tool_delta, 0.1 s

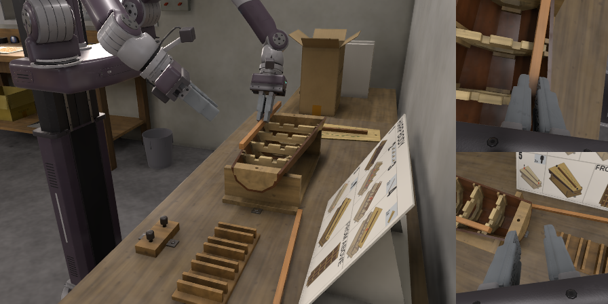R -42 234 763, 72 69 8, 11 -1 -99, 30. L 93 349 1051, -19 86 -47, -93 -1 36, 10. Base. Camera 516, -1 40 92, 100 2 0

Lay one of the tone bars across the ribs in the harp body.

R500500500500500500500 L516475518501501500490 B500500500
